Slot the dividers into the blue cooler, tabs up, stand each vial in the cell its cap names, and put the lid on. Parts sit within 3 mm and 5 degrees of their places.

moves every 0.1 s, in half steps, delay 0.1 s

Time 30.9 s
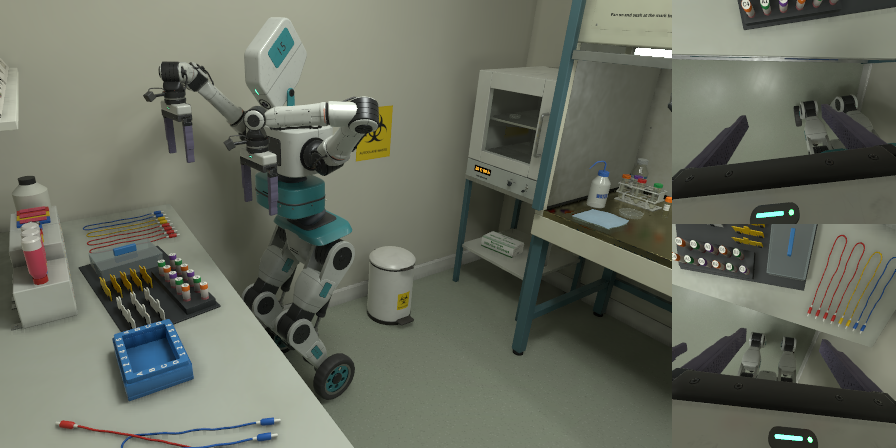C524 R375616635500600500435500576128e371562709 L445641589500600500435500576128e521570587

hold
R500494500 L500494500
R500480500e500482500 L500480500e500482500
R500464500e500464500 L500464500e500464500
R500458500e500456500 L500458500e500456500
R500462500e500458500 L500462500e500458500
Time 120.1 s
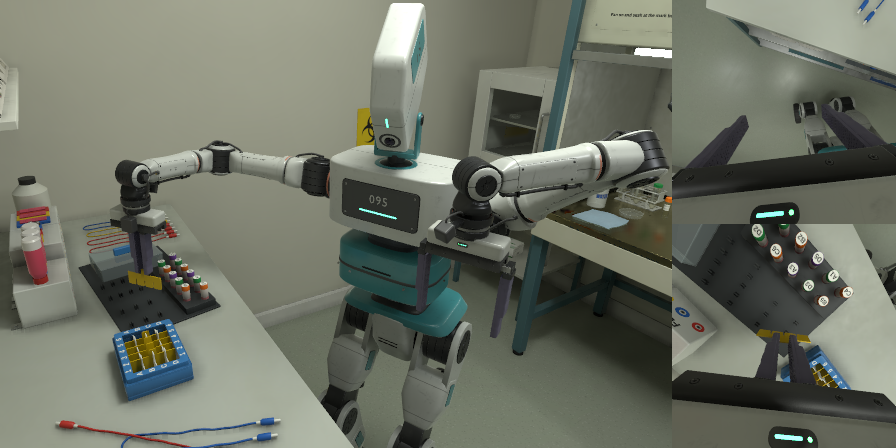C524 R378662523495600500597505475016e417604590 L557630431500600500417500556128e630559450

R536500417498464501500
R536500417498464501500
R536500417499464503500
R536500417499464503500
R536500417501464502500
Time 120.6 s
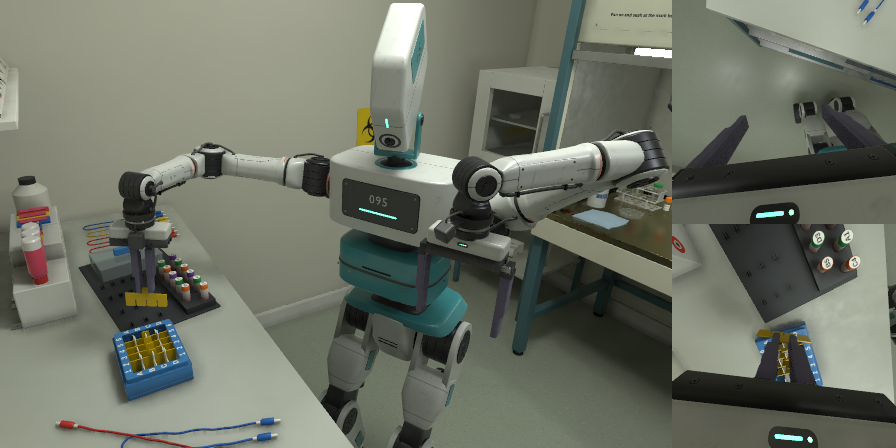C524 R387662500494600498599507510016e414601575 L557630431500600500417500556128e630559450

R536500417501464502500e500488434
R538500416499464503500e503486437
R538502418499464503500
R535508419499466503500
R532514427499476503500
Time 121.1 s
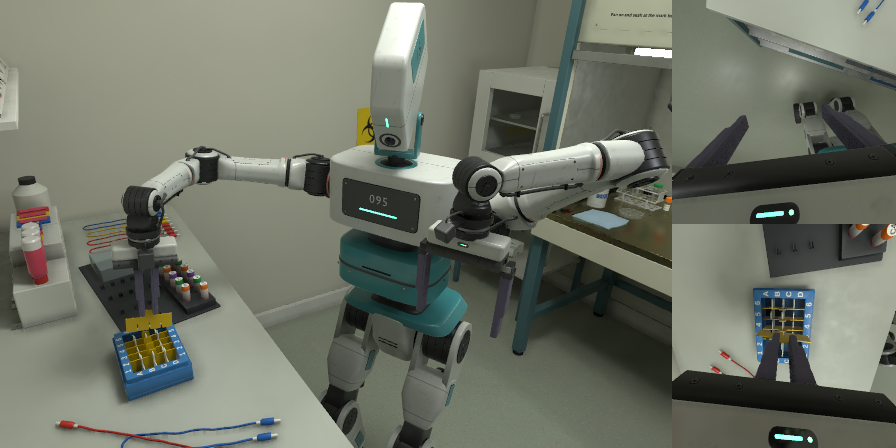C524 R396662480493600497591508540016e414598556 L557630431500600500417500556128e630559450

R527518441498488501500
R517522461498494501500
R507520481
R502512495
hold
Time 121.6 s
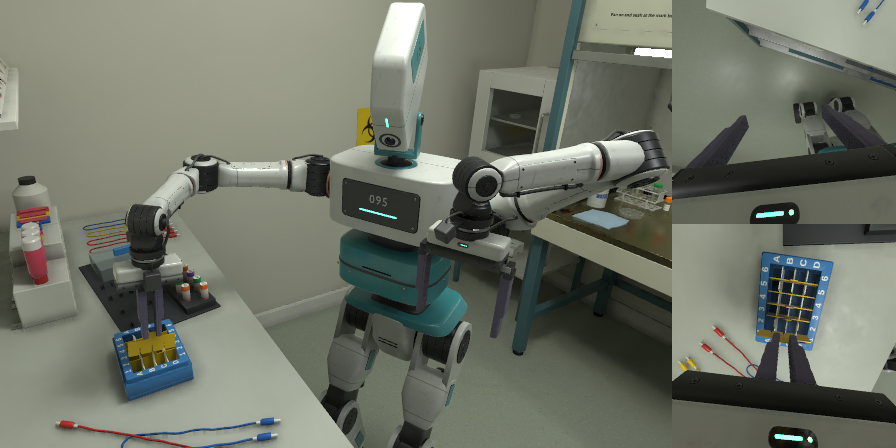C524 R402667466492600495585509551016e416600544 L557630431500600500417500556128e630559450

hold
hold
R500512500
R500524500502500499500
R500524500
R500516500
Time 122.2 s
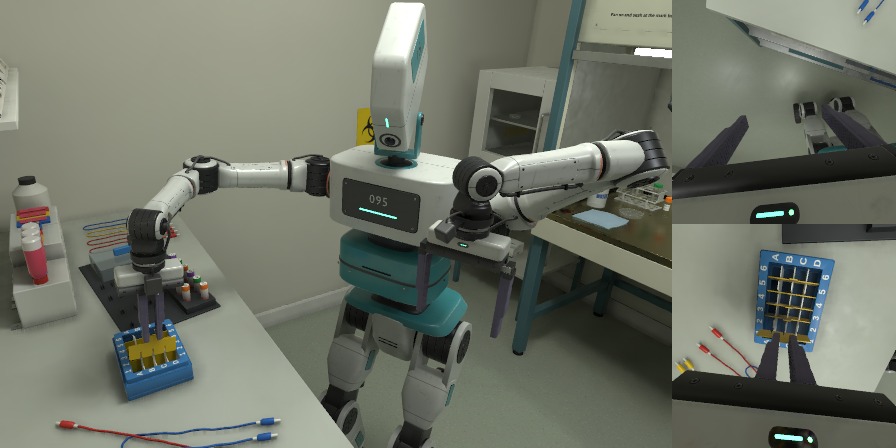C524 R402670466492600496586509551016e416601543 L557630431500600500417500556128e630559450

R504512503
R504510505501500497500
R501510502506500493500
R500514500507500488500
R499524498506500490500
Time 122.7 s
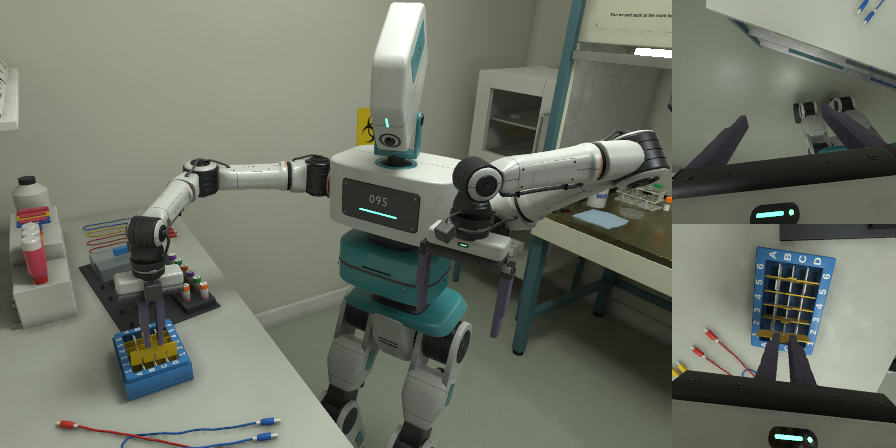C524 R402674466494600497586506551016e416603542 L557630431500600500417500556128e630559450

R499534498504500494500
R499540498
R500538500
R500522500
hold
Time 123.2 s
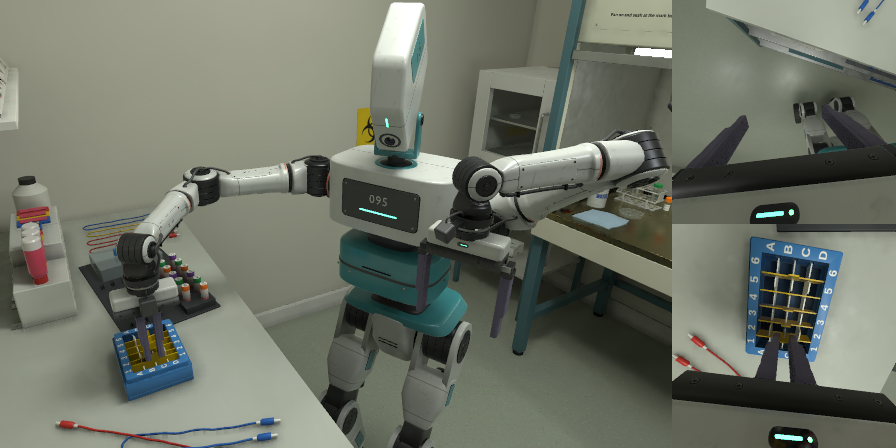C524 R402682466500600500586500551016e417607539 L557630431500600500417500556128e630559450

hold
R500502500500500500510
R500502500500500500505
hold
hold
R500494500
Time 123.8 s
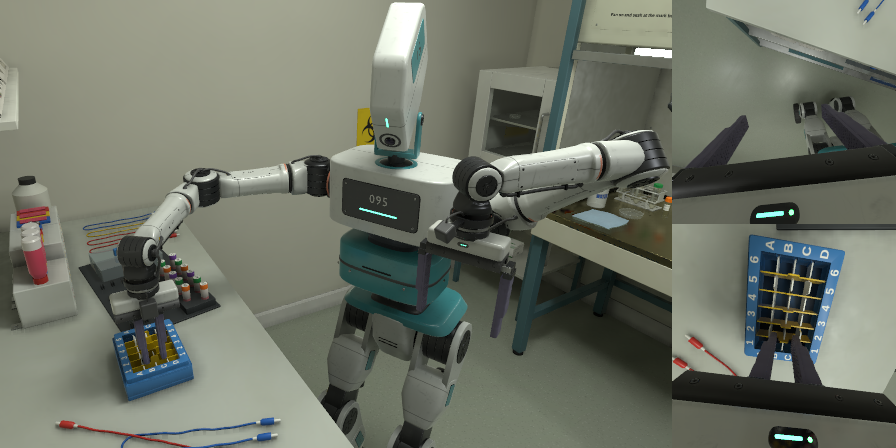C524 R402683466500600500586500551026e417607539 L557630431500600500417500556128e630559450

R500482500
R498464505
R495448518
R489450543
R482468579502498499500
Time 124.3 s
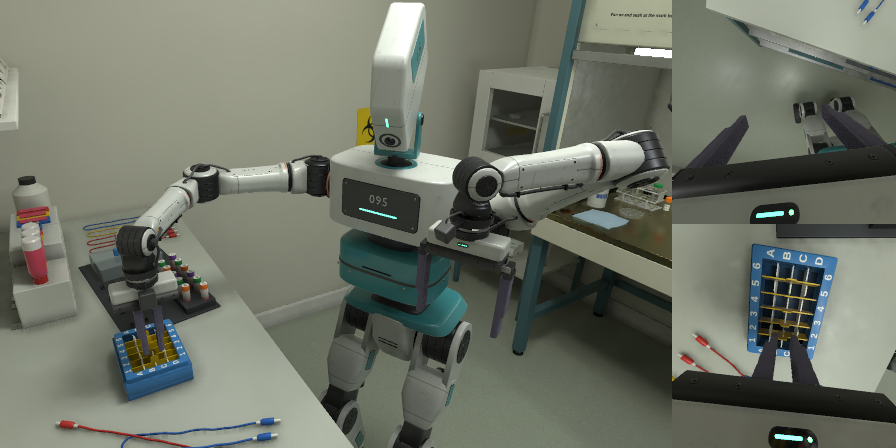C524 R401676467499600500586501551021e416605541 L557630431500600500417500556128e630559450

R477486602502496499513
R475496607499496498500
R475498607499496498500
R475500607502496499500
R475500607502496499500
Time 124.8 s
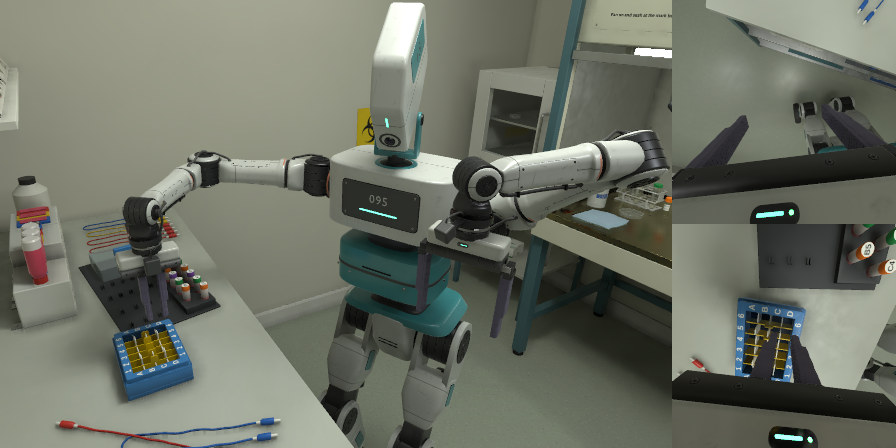C524 R396672490500600499585501553024e413604567 L557630431500600500417500556128e630559450

R475500607502496499500
R475500607502496499500
R475500605502496499500
R475502605502496499500
R474502608500496500500
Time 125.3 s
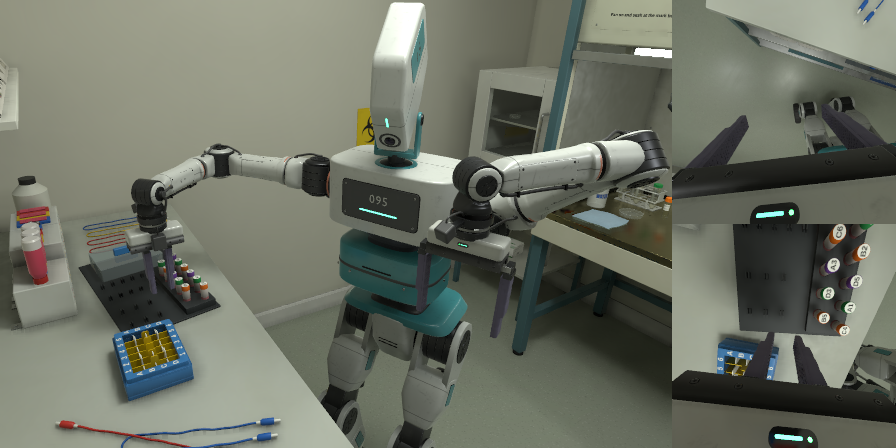C524 R389671522500600500582500557034e418606592 L557630431500600500417500556128e630559450

R474500608500496500500
R475500607502496499500
R475500607503496501500e539514559
R475500607501496502500e541518554 Le499504503
R475500607500496500500e539514546
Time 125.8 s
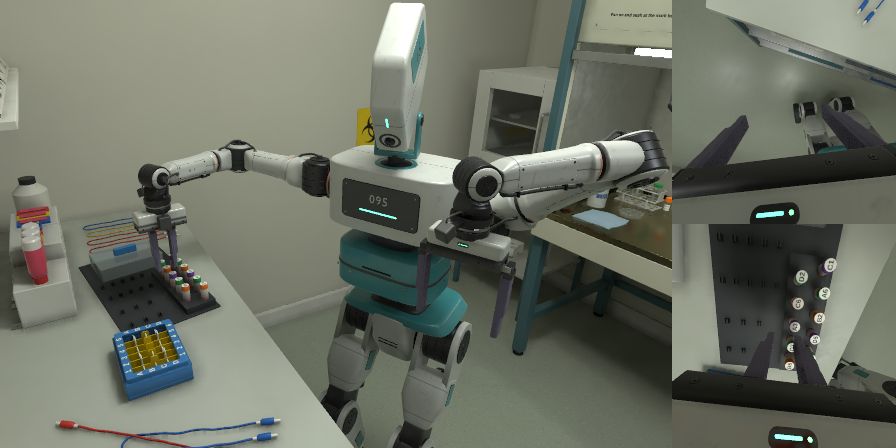C524 R383672552500600500580500560034e429608611 L557630431500600500417500556128e630560450

R475504605502496499500e536510538
R477512597502496499500
R480520585
R485524562
R491524533
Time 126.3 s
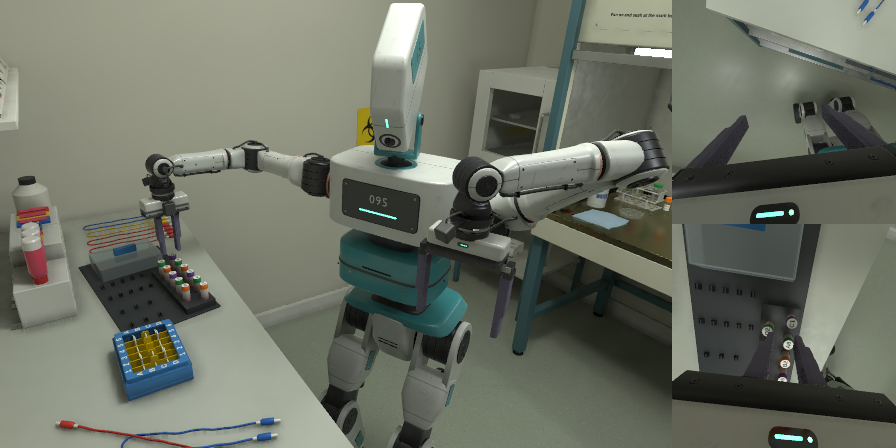C524 R377674579500600500578500563034e439611622 L557630431500600500417500556128e630559450

R497516512
R499508503
R500502500
hold
hold
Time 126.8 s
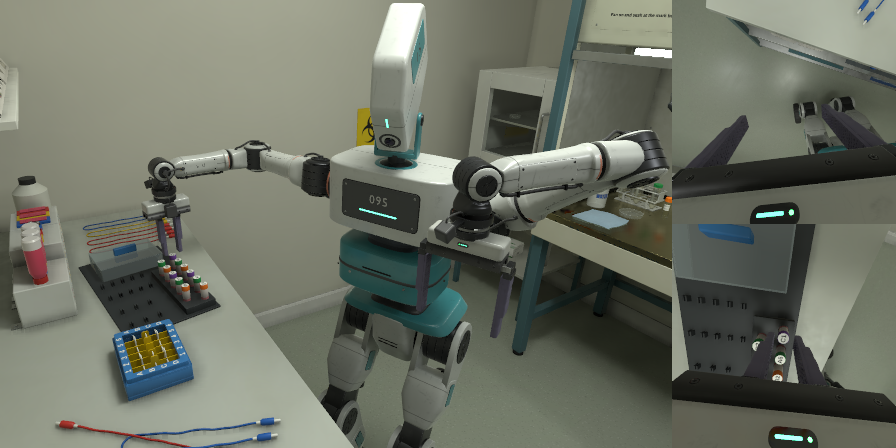C524 R376678584500600500578500563034e440611623 L557630431500600500417500556128e630559450

hold
R500508500
R498516501500500500496
R497520499
R499520498
R500512500
